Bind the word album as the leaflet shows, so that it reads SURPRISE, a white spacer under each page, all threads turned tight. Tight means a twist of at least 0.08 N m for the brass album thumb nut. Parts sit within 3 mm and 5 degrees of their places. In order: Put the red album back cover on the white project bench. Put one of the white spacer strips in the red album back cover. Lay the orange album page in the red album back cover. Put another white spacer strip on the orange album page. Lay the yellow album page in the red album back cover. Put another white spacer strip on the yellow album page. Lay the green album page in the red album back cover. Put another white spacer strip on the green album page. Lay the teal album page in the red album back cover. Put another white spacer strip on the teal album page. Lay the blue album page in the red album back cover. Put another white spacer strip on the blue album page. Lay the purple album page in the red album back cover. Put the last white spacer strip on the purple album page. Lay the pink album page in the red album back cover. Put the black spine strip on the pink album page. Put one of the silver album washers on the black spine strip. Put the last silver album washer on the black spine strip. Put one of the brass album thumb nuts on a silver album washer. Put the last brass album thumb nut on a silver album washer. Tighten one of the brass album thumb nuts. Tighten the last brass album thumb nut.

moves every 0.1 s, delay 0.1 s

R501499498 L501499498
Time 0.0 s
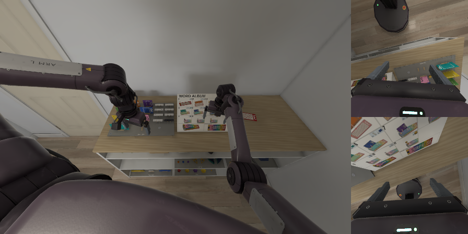C551 R559642360500600500595500470110e556603271 L453623328500600500405500531110e396521294 E518550

R501499499
R504498502502498498500
R509497506504495496500
R514496510506492494500
R518495515508489491500
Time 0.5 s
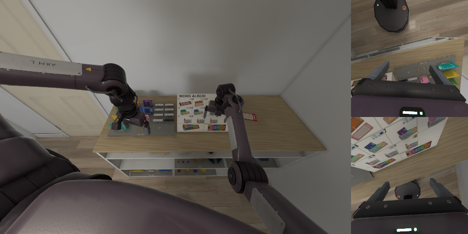C551 R561641362503600503596498473110e558602271 L453623328500600500405500531110e396520294 E518550

R522494519509486489500
R525492522510483487500
R528491523510480485500
R531491523510476483500
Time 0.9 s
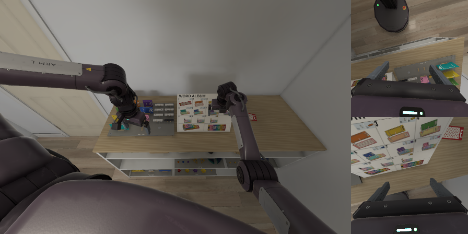C551 R569639370517597518598484493110e566601272 L453623328500600500405500531110e396520294 E518550

R533494521508473481500
R534497518506471480500
R536502513502469480500e537482498
R540508505498468481500e538479496
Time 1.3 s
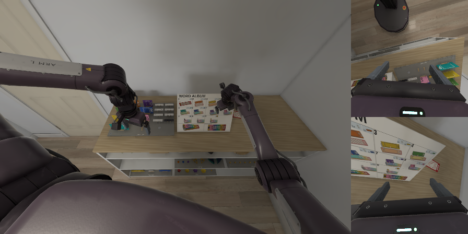C551 R583636381532586539586456527110e580597271 L453623328500600500405500531110e396521294 E518550

R545514495494467482500e538479492 L500499499
R550521483490467483500e538478489
R558527469485469485500e538476486
R566531454481471488500e536475483
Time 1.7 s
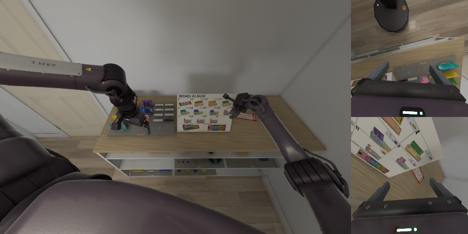C551 R602643380534581549546441566110e597588267 L453623328500600500405500531110e395521294 E518550

R571532439479474491500e534475481
R575530423476477495500e532475476
R576526408475480499500e530475473 L500499498
R573520397475483503500e526476470
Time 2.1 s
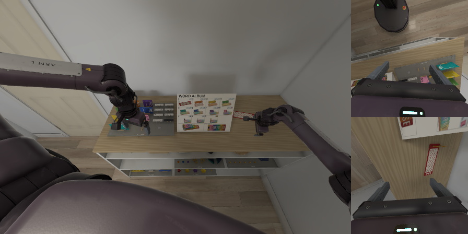C551 R633657355529590534505463593110e613577256 L453623328500600500405500531110e395521294 E518550

R565513389476487507500e522476469
R554505387479490510500e519478469
R542499390483492512500e515482466
R531496397487493513500e511485468
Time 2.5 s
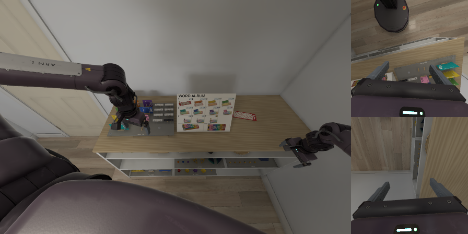C550 R663664308516599505485497599110e625566241 L453622328500600500405500531110e395521294 E518550

R520493405490494514500e507487470
R511491415494495513500e507489470
R504491425497496513500e504491473
R499492435499497512500e502492477
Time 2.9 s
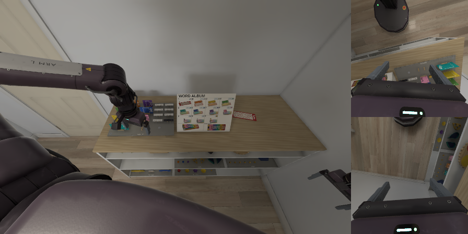C550 R674662266496600491475508597110e629559224 L453622329500600500405500531110e395521295 E518550

R496492446500498510500
R494493456501499509500
R493494465501500507500
R494496474501500505500
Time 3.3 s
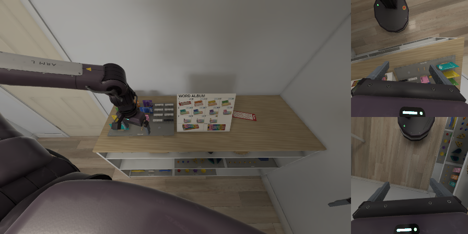C550 R673659241480598491471503596110e630557214 L453622329500600500405500531110e395521295 E518550

R495497484501500503500
R497498492
hold
hold
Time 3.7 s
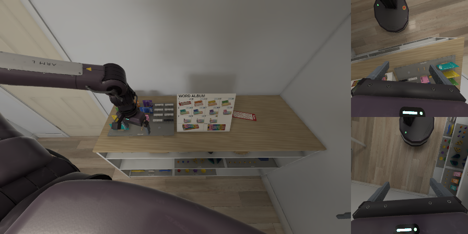C550 R672658234475597492471500596110e630556209 L453622329500600500405500531110e395521295 E518550

hold
hold
R498498499
R497498499
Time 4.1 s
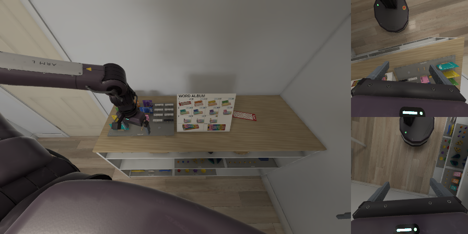C550 R672658233475597492471500596110e630556209 L453623329500600500405500531110e395521295 E518550

R497498499
hold
hold
hold
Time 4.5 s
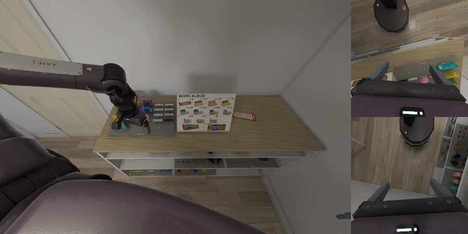C550 R671658233475597492471500596110e630556209 L453622329500600500405500531110e395521295 E518550

B501499502
B504497510
B508493521
B513489531
B517485541
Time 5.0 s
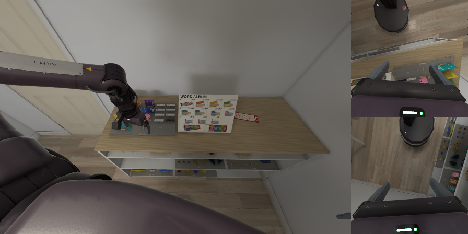C550 R672657234475597492471500596110e630556210 L453622329500600500405500531110e396521296 E518550

B521483550
B524480558
B527478564
B529477570
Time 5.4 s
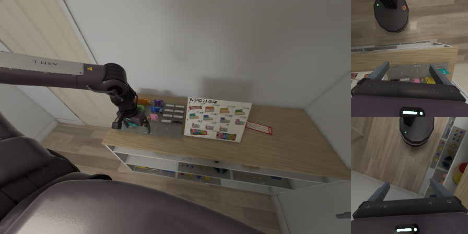C550 R671658234475597492471500596110e630556210 L453622330500600500405500531110e395520296 E518550

B531476574
B532475576
B533474578
B533474577
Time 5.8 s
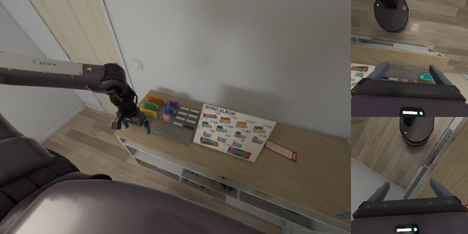C550 R671658234475597492471500596110e630556209 L453623329500600500405500531110e395521295 E518550

B532475575
B530477572
B528478567
B525480560
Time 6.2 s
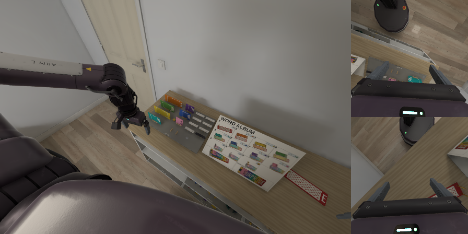C550 R671658233475597492471500596110e629556208 L452622329500600500405500531110e394521295 E518550

B522482553
B518485545
B514488535
B510492524
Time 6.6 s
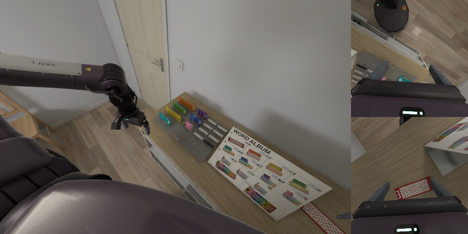C550 R671658233475597492471501596110e629556208 L453623329500600500405500531110e394521294 E518550

B505495514
hold
hold
hold
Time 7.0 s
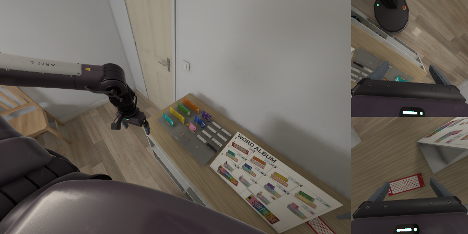C551 R671658233475597492471501596110e629556207 L452623329500600500405500531110e394521294 E518550

hold
hold
hold
hold
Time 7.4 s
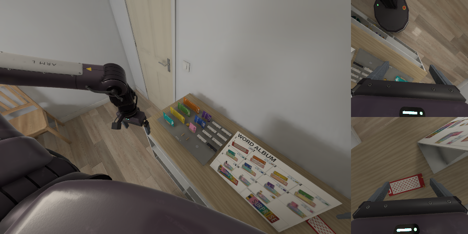C550 R671658234475597492471500596110e630556209 L453622329500600500405500531110e395521295 E518550

hold
hold
R498500499 L498501499
R498506500e500508504 L499507500e503506502
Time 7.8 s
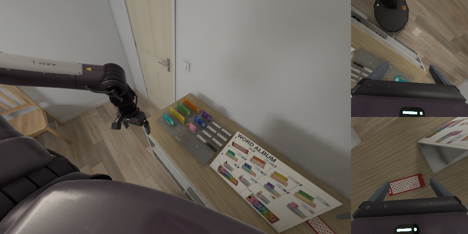C550 R671658233475597492471500596110e630556208 L453622329500600500405500531110e395521295 E518550

R499515500e500517503 L499515500e502515502
R499520500e500522503 L499521499e502520502
R499521499e500521503 L499522499e502520502
R499518499e500520502 L498519499e501519501
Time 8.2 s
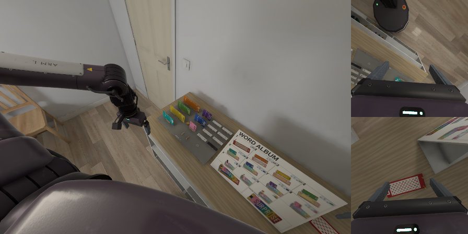C550 R671658233475597492471501596110e630556209 L453623329500600500405500531110e395521295 E518550

R498510499e500515501 L498511499e501514500
L498503499
hold
hold
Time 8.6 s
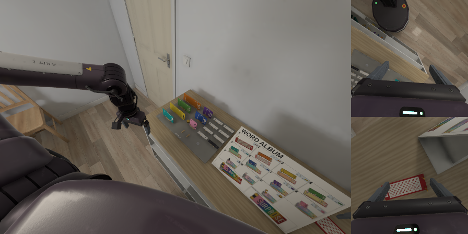C550 R671657233475597492471500596110e630556208 L453622329500600500405500531110e395521295 E518550

hold
hold
R495505508500500500460
R492510517500500500460
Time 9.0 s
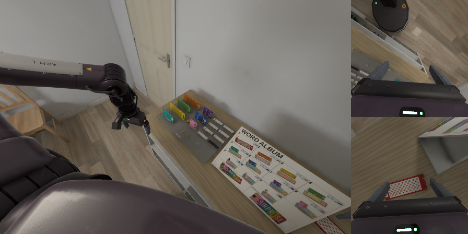C550 R671658233475597492471500596110e630556209 L453623329500600500405500531110e395521295 E518550

R489515526500501500460
R488519530
R490518521500501500460
R495515509501500500460
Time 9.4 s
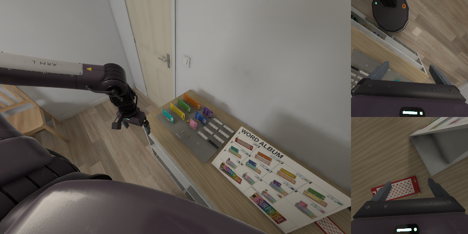C550 R668665244475596492472501596093e630559216 L453623329500600500405500531110e395521295 E518550

R498509502501500500460
R498504500500500500468
hold
hold
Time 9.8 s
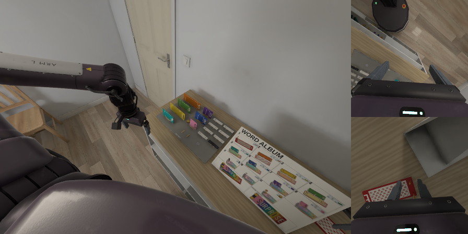C550 R666670247474596492472500596035e630562219 L453623329500600500405500531110e395521295 E518550

hold
hold
hold
hold
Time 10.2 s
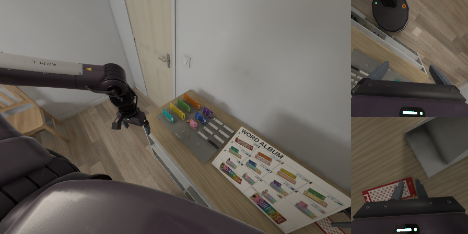C550 R666670246475596492472500596032e630562219 L453623329500600500405500531110e395521295 E518550

hold
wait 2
R499508500501500499500
R500517500
R500522499
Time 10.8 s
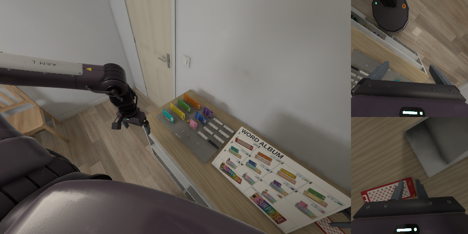C550 R667672247475597493472500596032e630562219 L453623329500600500405500531110e395521295 E518550

R499524500
R499521500
R499516500
R499508499
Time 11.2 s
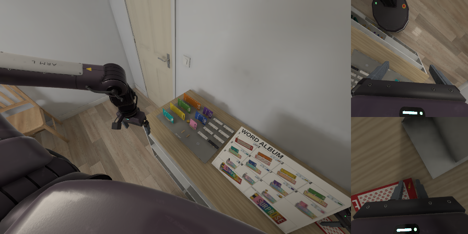C550 R667682247475597493472500596032e628569225 L453623329500600500405500531110e395521295 E518550

R498502499
hold
hold
R499499499500501500468
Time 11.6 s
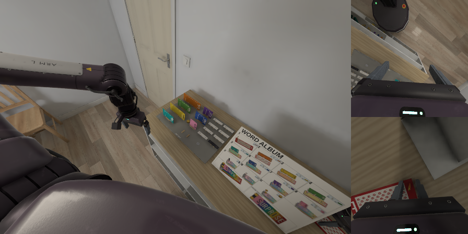C550 R667684247475597493472500596032e627571226 L453623329500600500405500531110e395521295 E518550

hold
hold
hold
hold
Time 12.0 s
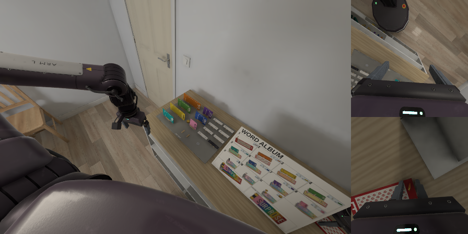C550 R667684247475597493473500596024e627571227 L453623329500600500405500531110e395521295 E518550

hold
hold
hold
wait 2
R498485497
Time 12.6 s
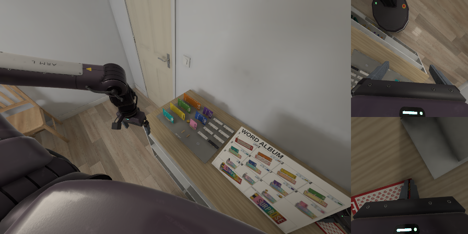C550 R667684247475597493473500596004e627571227 L453623329500600500405500531110e395521295 E518550

R496471492
R492466473
R484468456
R471469455
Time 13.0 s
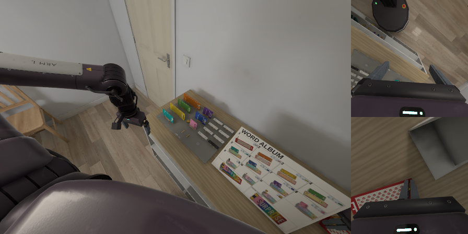C551 R665673238476597493473500596004e629562215 L453623329500600500405500531110e395521294 E518550

R459470464
R448472477
R441475489e480486454
R438478498
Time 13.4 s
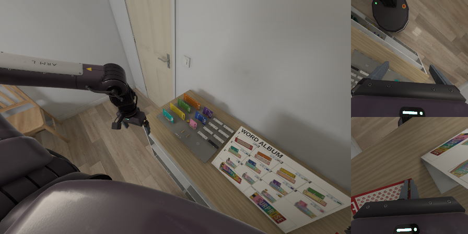C550 R646661225476597493473500596004e624549189 L453622329500600500405500531110e395521296 E518550

R437481505
R439484514
R442487524e499502498
R447490534e508509512
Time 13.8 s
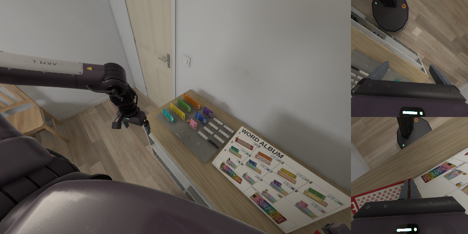C550 R620653229476597493473500596004e618545175 L453622329500600500405500531110e396520296 E518550

R452494543
R455496546
R456497548
R457497548
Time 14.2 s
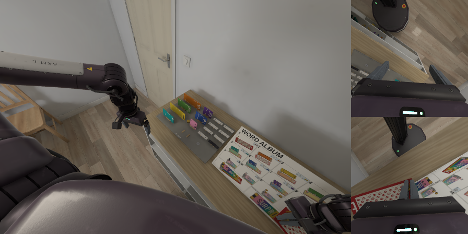C550 R599650248475597493473500596004e623550185 L453623329500600500405500531110e396520295 E518550

R457496547
R457496547
R456497547e505512568
R457497546e499507568
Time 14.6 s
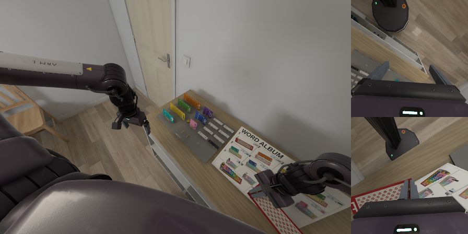C550 R580649269475597493473500596004e630556210 L453623329500600500405500531110e395521295 E518550

R461496543e493507562
R470497533
R479498521
R489499510
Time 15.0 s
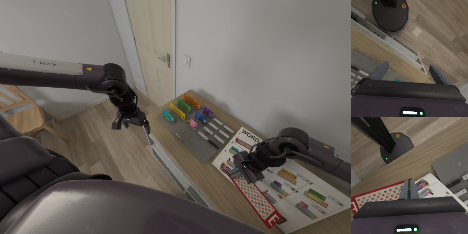C551 R565648285475597493473500596004e628559235 L453623329500600500405500531110e396521294 E518550

R496499502
R500499499
hold
hold
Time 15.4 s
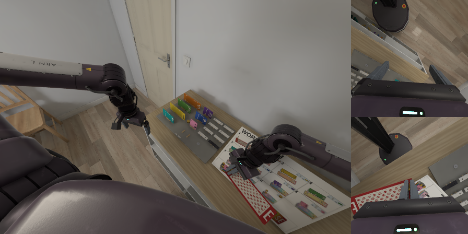C550 R563648288475597493473500596004e627560240 L453623329500600500405500531110e395521295 E518550

hold
hold
R500499499
R501499499
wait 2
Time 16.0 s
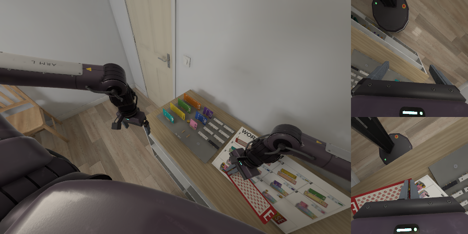C550 R563648288475597493473500596004e627560239 L453623329500600500405500531110e395521295 E518550

hold
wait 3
B502503501
B507512502
B514524504
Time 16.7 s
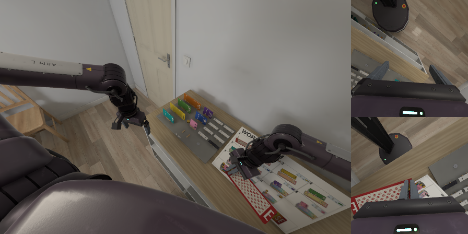C550 R563648288475597493473500596004e626560240 L453623329500600500405500531110e395521295 E518550

R497500502 B520535507
B525543509
B529549510
B530552510
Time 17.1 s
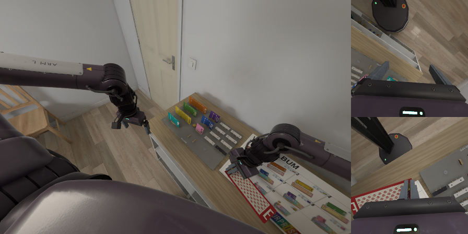C550 R563648289475597493473500596004e625560241 L452623330500600500405500530110e394521296 E518550

B529551510
B526545508
B522537507
B516528506
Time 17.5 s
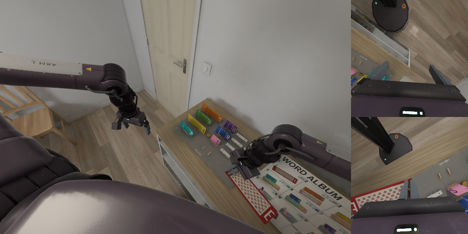C551 R564648287475597493473500596004e628560238 L453623328500600500405500531110e396521293 E518550

B510516504
B505507502
B507508506
B514518515
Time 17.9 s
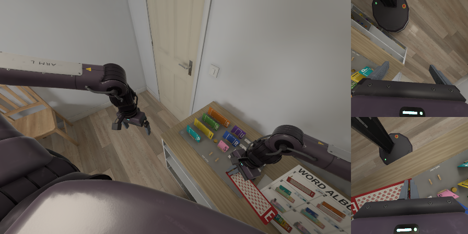C551 R564648287475597493473500596004e629559237 L454623328500600500405500531110e397520293 E518550

B523530524
B530539531
B534545535
B536548537
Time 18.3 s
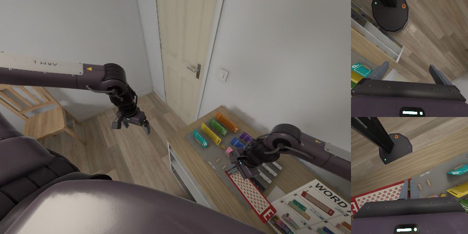C550 R562649290474596494473499596004e624560243 L452622331499600500405499531110e393521297 E518550

B535547536
B532542533
B526535528
B520526522
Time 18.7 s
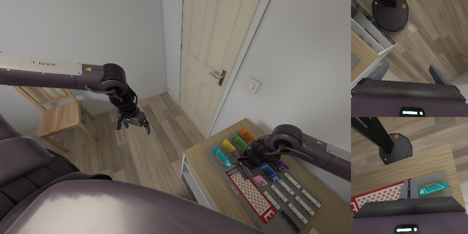C551 R564648287475597493473500596004e628559237 L453623328500600500405500531110e396521292 E518550

B512516513
hold
hold
hold
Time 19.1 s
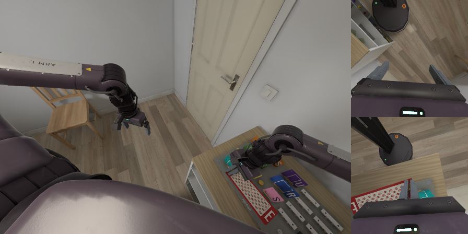C551 R564648286475597493473500596004e629559236 L454623328500600500405500531110e397520292 E518550

hold
hold
hold
hold
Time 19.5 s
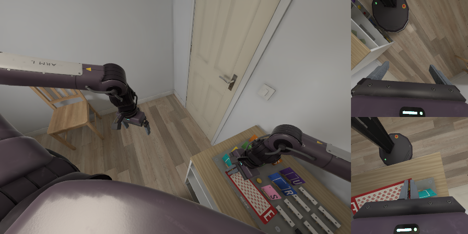C550 R563648288475597493473499596004e626560240 L453622329500600500405500531110e395521296 E518550

hold
hold
hold
E496500
